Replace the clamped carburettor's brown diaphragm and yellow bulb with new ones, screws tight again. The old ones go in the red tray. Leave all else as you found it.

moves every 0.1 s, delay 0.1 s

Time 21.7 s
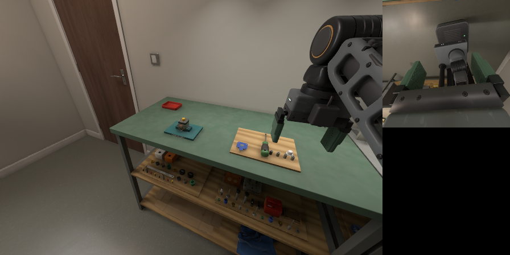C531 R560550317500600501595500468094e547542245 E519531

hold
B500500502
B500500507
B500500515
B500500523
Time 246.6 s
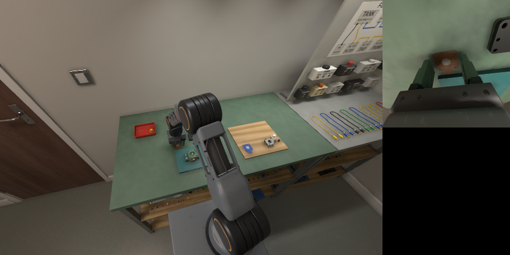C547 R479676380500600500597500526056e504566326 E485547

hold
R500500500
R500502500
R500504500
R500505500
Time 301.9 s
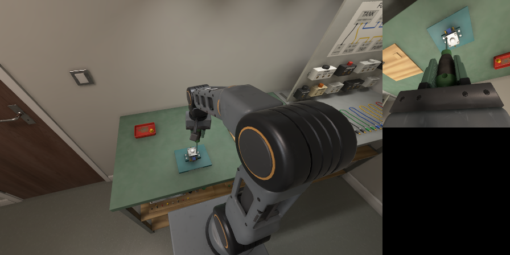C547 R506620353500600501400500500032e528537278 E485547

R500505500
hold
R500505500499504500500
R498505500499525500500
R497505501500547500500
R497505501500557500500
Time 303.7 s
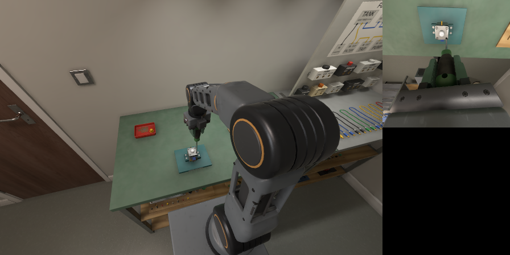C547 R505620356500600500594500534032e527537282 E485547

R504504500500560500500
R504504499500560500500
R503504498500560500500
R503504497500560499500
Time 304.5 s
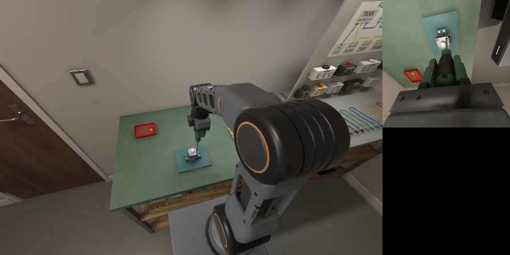C547 R508620355500600500514500401032e527537280 E485547

R500504499
hold
hold
R500501500
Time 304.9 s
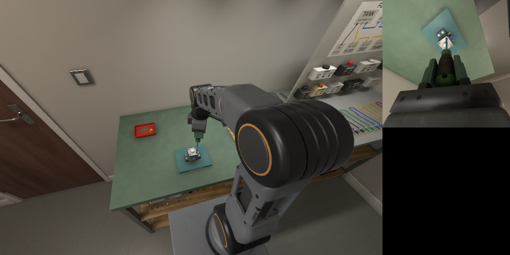C547 R508620354500600500483500401032e528537279 E485547

R500498500500497500500
R500498502500476500500
R500498503500453500500
R500499504500443500500
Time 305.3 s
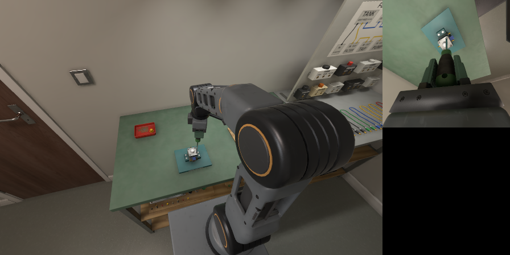C547 R508620354500600500497500400032e528537279 E485547

R499499504500441500500
R498500503499441500500
R497500502499441500500
R496500502500441500500
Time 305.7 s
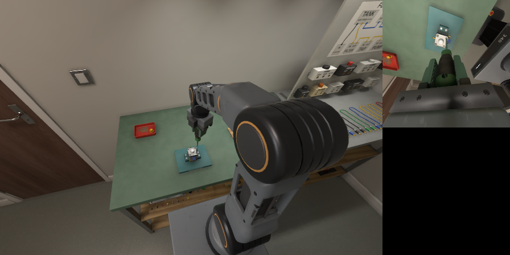C547 R507620356500600500575500433032e527537281 E485547

R496500501500441501500
R496500500500440501500
R496500500500440500500
R496499498500441500500
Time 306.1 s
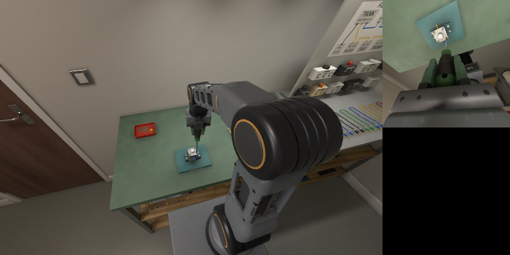C547 R506620356500600500599500516032e527537282 E485547

R497500497500441500500
R498500497500441500500
R498500497500440500500
R499499496500440500500
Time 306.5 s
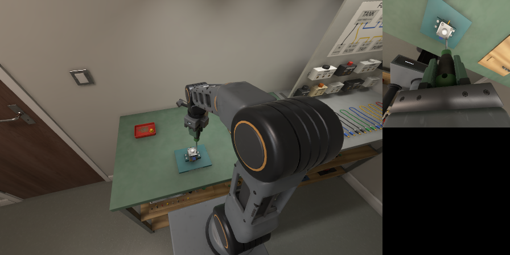C547 R504620355500600500550500586032e527537281 E485547

R500499496500441500500
R501500496499441500500
R501500496499441500500
R502500497500441501500
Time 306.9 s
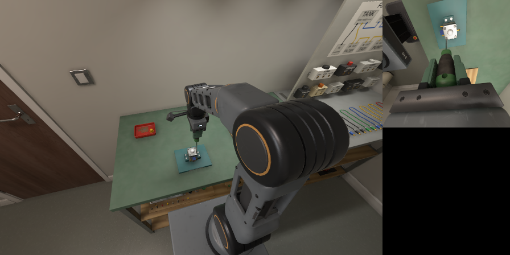C547 R504620354500600500465500593032e527537280 E485547

R503500497500440501500
R504500498500440500500
R504500499500445500500
R502502499500465500500
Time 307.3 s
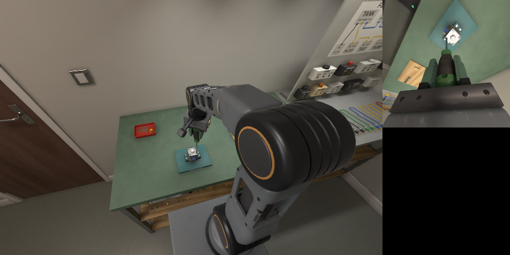C547 R505620353500600500405500531032e528537278 E485547

R501504500
R500504500
R500504500
hold
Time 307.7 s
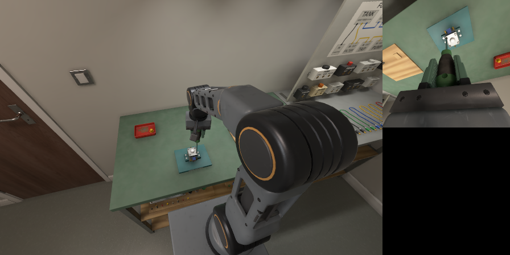C547 R506620353500600501400500501032e528537278 E485547

hold
R498504500499525500500
R497505501499550500500
R496504502499559500500
R497504502500560500500
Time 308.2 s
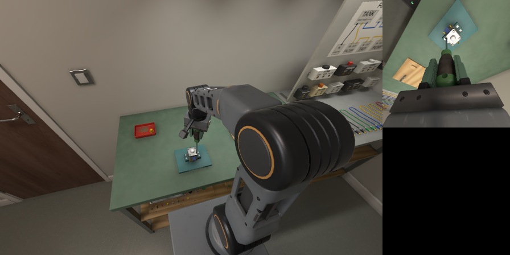C547 R505621353500600500411500545032e528537279 E485547

R497504503500561500500
R498504503500561500500
R499504504500560500500
R499504504500560500500
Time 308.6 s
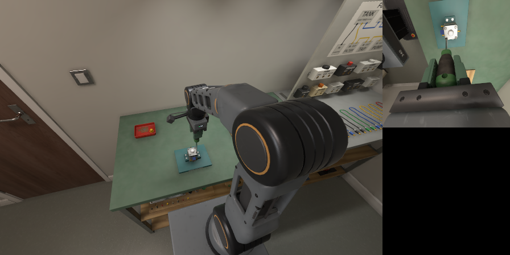C547 R504621354500600500479500598032e527537280 E485547

R500504504500561500500
R501504504500561500500
R502504503500560501500
R503504503500560500500
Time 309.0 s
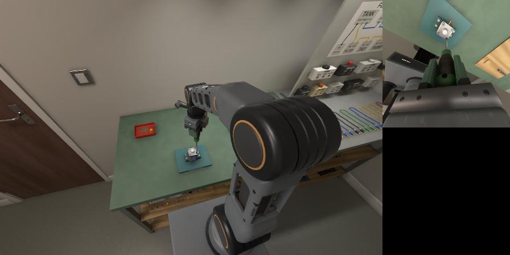C547 R504621356501600500562500578032e527537282 E485547

R504504502500561500500
R504504501500561500500
R504504500501561500500
R504504499500561500500
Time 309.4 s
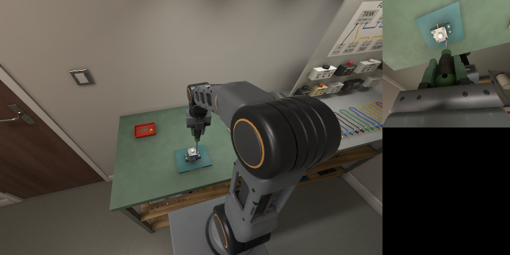C547 R506621356500600500600500501032e527537282 E485547

R504504499500560500500
R503504498500560500500
R502504497500561499500
R502504497500561499500
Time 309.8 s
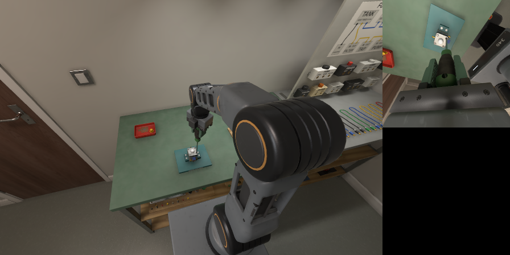C547 R507621356500600500564500423032e527537281 E485547

R501504496500561500500
R501503496500557500500
R500501498500536500500
R500498500499509500500
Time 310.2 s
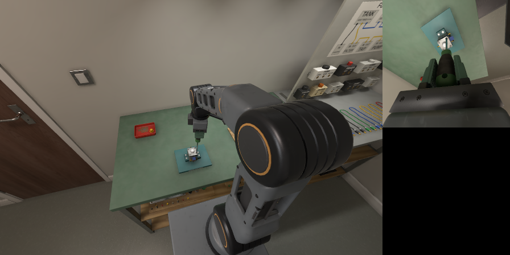C547 R508621354500600500487500401032e528537279 E485547

R500498502500478500500
R500498503500454500500
R499499503500443500500
R498500504500441500500
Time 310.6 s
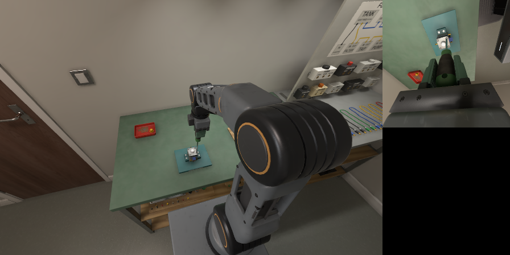C547 R508620355500600500528500404032e528537280 E485547

R498500503500441500500
R497500503500441500500
R497500502500441500500
R496500501500441500500
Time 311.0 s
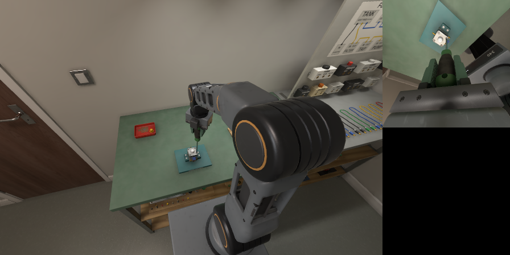C547 R507620356500600500592500461032e527537281 E485547

R496500500499440500500
R496500499499440500500
R496500499500441501500
R497499498500441501500
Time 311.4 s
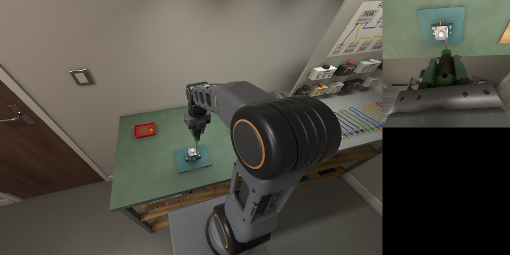C547 R505620356500600500588500547032e527537282 E485547

R498499497500441500500
R498500496500440500500
R499500496500440500500
R500500496500441500500
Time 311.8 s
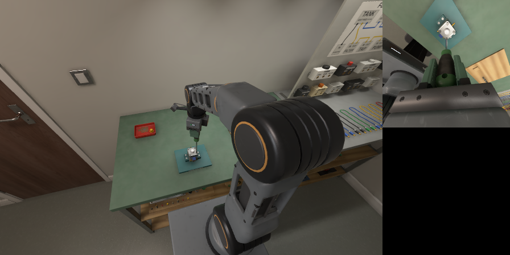C547 R504620355500600500519500598032e527537281 E485547

R501500496500441500500
R501500496500441500500
R502499497499441500500
R503499497499440500500
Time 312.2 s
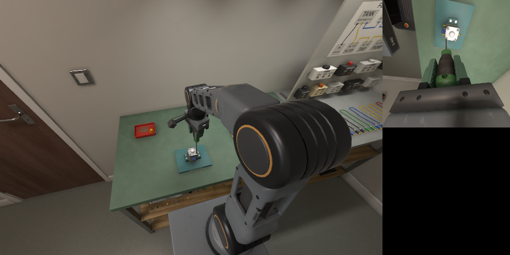C547 R504620353500600500436500577032e527537279 E485547

R504500498500440501500
R504501499500445501500
R502502500500466500500
R501505500500487500500
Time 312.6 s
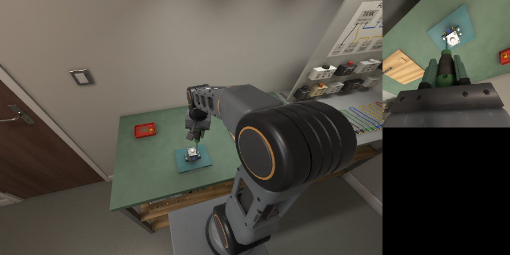C547 R506620353500600500400500506032e528537278 E485547

R500504499
hold
hold
R498504500499525500500
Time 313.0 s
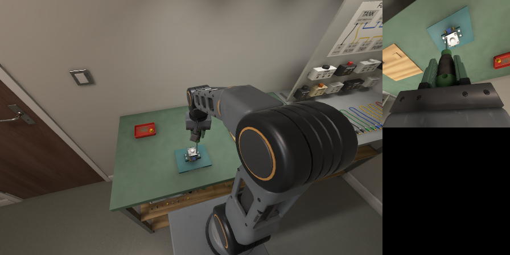C547 R506621353500600501400500500032e528537278 E485547

R497504501499550500500
R496503502499559500500
R497503502499560500500
R497503503500561500500
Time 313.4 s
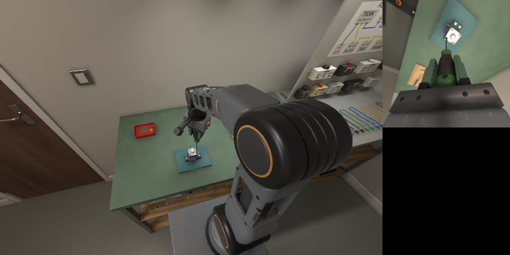C547 R505621353501600500423500563032e527537279 E485547

R498503503500561500500
R499503504500560501500
R500503504500560501500
R500504504500561500500
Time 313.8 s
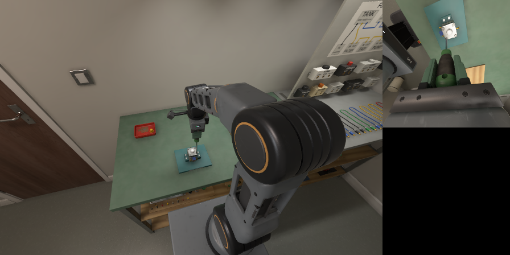C547 R504621355500600500500500600032e527537281 E485547

R501504504500561500500
R502504504500560500500
R503503503501560500500
R503503502501561500500
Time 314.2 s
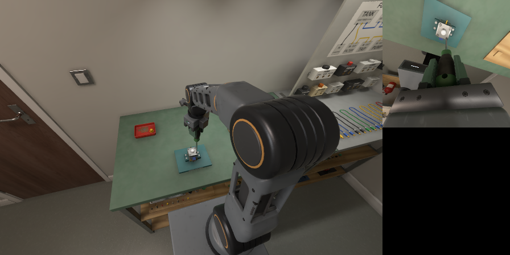C547 R505621356500600499578500563032e526538282 E485547

R504504502501561500500
R504504501501560500500
R504503500501560500500
R504503499501561499500
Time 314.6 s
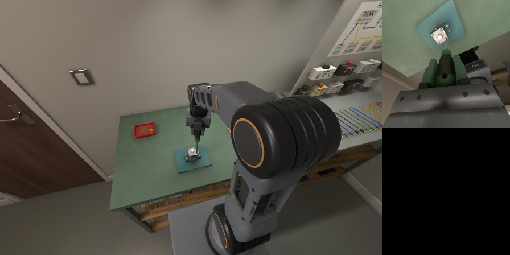C547 R506621356500600500598500479032e527538282 E485547

R504503498500561499500
R503503498500560499500
R503503497500560499500
R502503496500561499500
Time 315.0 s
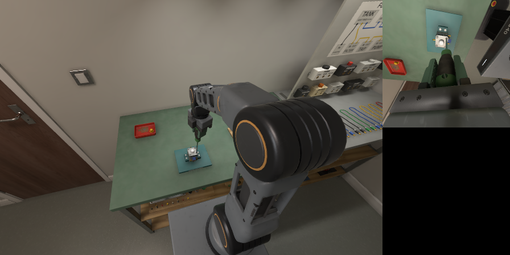C547 R508621355500600500546500411032e527537281 E485547

R501503496500557499500
R500500498500536499500
R500498499500510499500
R501497501500478500500
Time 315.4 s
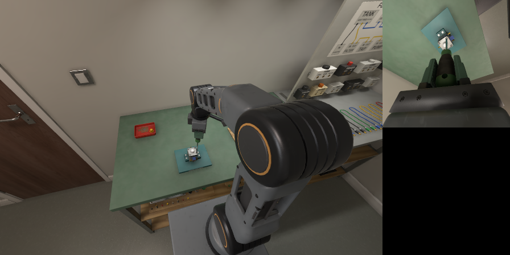C547 R508621354500600500483500401032e528537279 E485547

R501498503500454500500
R500499504500443500500
R498500504500441500500
R497500503500441500500
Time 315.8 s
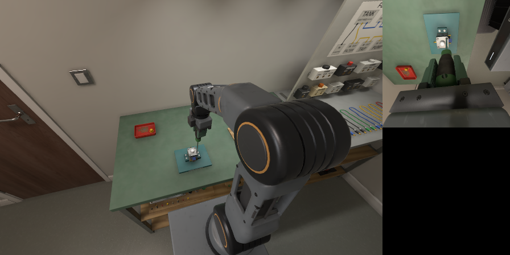C548 R508620355500600500549500413032e528537280 E485547

R497500503500440500500
R497500503500440500500
R496499501500441500500
R496500500500441500500
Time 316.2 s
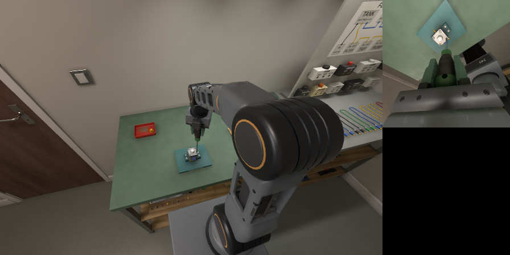C547 R506620356500600500598500483032e527537281 E485547

R496500499500440500500
R496500498500440500500
R497500498500441500500
R498500497500441500500
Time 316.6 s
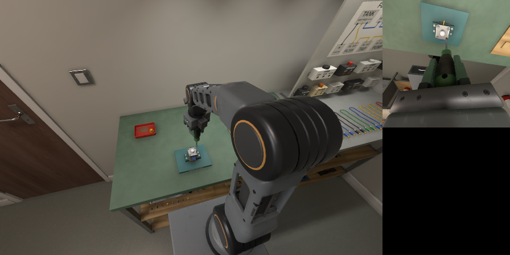C547 R505620356500600500576500566032e527537281 E485547

R498500497499441500500
R499499496499441500500
R500499496500440501500
R501500496500440501500
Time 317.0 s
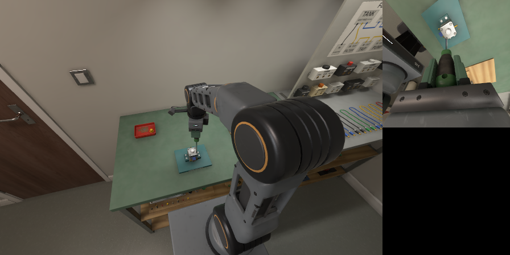C547 R504620354500600500497500600032e527537281 E485547

R501500496500441500500
R502500497500441500500
R503500497500441500500
R504500498500440500500
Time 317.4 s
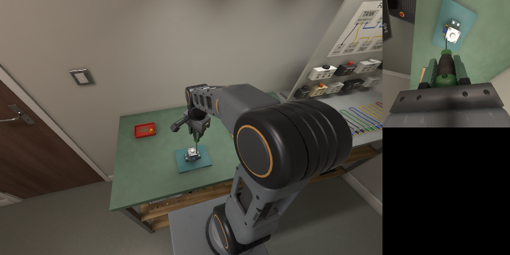C547 R505620353500600500421500561032e527537279 E485547

R504500499500444500500
R502502500500465500500
R501504500
hold
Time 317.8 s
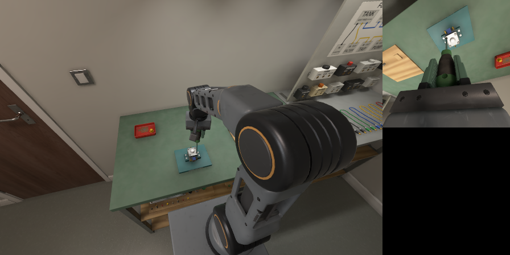C547 R506621353500600501400500501032e528537278 E485547

R500503499499500500500
hold
hold
R499503500499525500500
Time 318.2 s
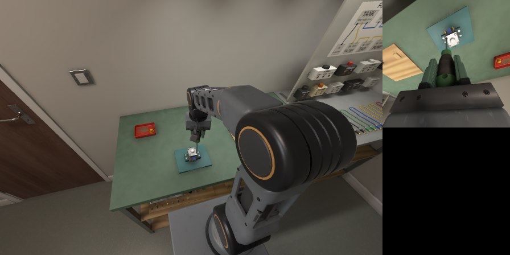C547 R506621353500600501400500500032e528537278 E485547

R497504501499550500500
R496504502499560500500
R497504503500560500500
R497504503500560500500
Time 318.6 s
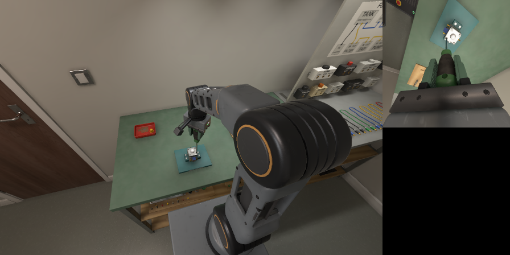C547 R505621353500600500423500564032e527537279 E485547

R498504504500560500500
R499504504500561500500
R500504504500561500500
R500504504501561500500
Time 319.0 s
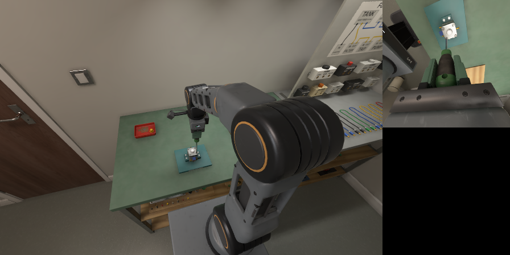C547 R504621355500600500501500600032e527537281 E485547

R501504504501561500500
R502504504501560500500
R503504504501560500500
R504504503501561500500
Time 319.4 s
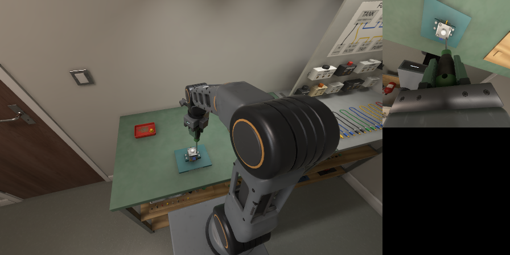C547 R505621356500600500578500563032e526538282 E485547

R504504502501561500500
R504504501501561500500
R504504500501560499500
R504504499501560499500
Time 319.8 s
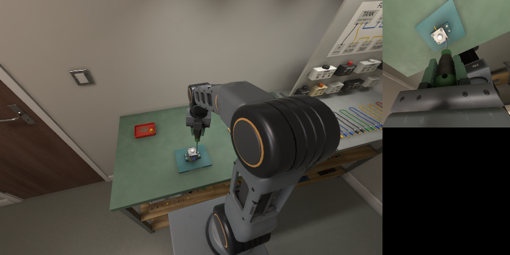C547 R506621357500600499598500479032e527538282 E485547

R504504499501561499500
R503504498501561499500
R503504497500561499500
R502504497500560499500
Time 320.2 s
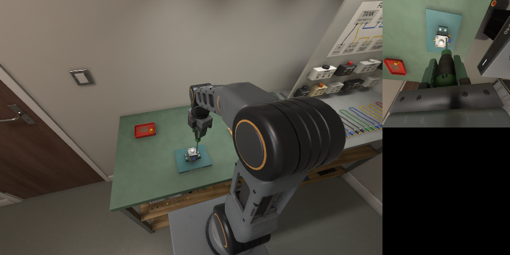C547 R508621356499600500545500411032e527537281 E485547

R501503497500556499500
R500500498500536499500
R500498499500510499500
R501497502500479499500
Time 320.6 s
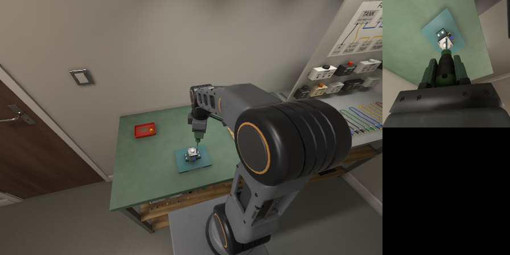C547 R508621354499600500484500401032e528537280 E485547

R501498503500454500500
R499500504500443500500
R498500504500441500500
R498500504500440500500
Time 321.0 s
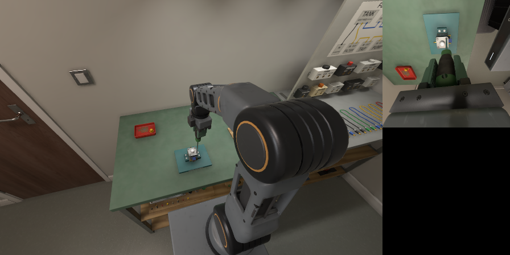C547 R508620355500600500548500412032e527537280 E485547

R497500503500440501500
R497500502501441500500
R496500501501441500500
R496500500500441500500
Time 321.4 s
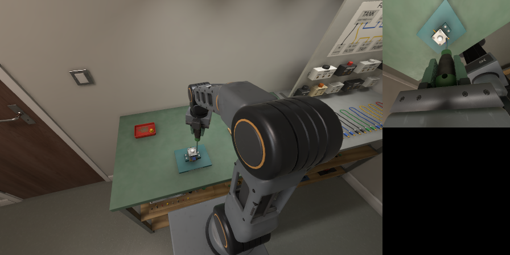C547 R506620357500600500598500482032e527537282 E485547

R496500500500441500500
R496500498500440500500
R497500498500440501500
R498500497499441501500
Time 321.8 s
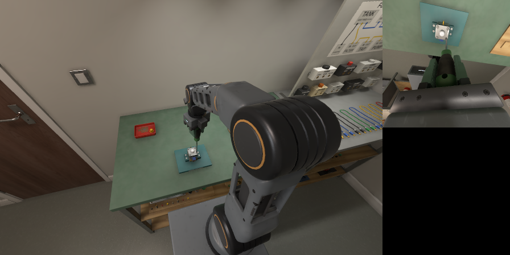C547 R505620356500600500575499566032e527537282 E485547

R498500497500441501500
R498500496500441500500
R499499496500441500500
R501499496500440500500
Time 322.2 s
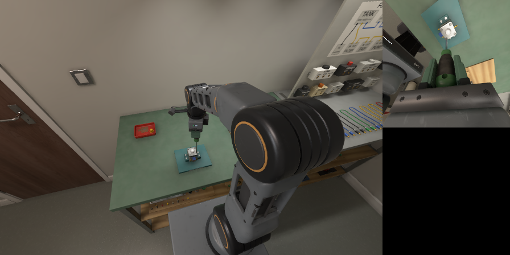C547 R504620355500600500497500600032e527537281 E485547

R502500496500440501500
R502500497500441500500
R503500498500441500500
R504500498500440500500
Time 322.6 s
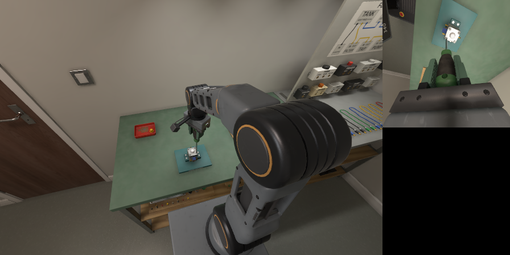C547 R505620353500600500421500561032e527537279 E485547

R504500498500444500500
R502502499500465500500
R501504500
R501504500
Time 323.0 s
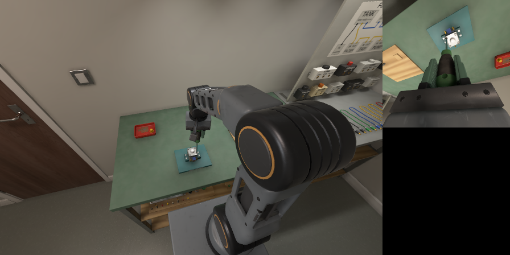C547 R506621353500600501400500501032e528537278 E485547

R500504500499500500500
hold
hold
R499504500500525500500
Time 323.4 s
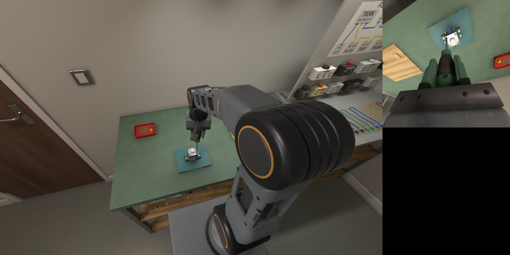C547 R506621353500600500400500500032e528537279 E485547

R497504501500550500500
R496503502499559500500
R496503503500560500500
R497504503500561500500
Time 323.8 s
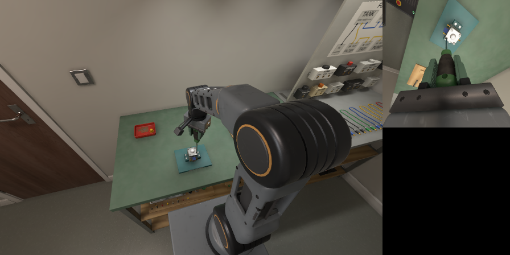C547 R505621353500600500423500563032e527537279 E485547

R498504503500560500500
R499503504500560500500
R499503504500560500500
R500503504500561500500
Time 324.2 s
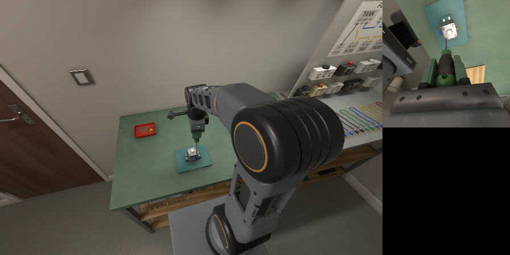C547 R504621355500600500500500600032e527537281 E485547

R501504504501561500500
R502504504501560500500
R503504504501560500500
R504504503501561500500
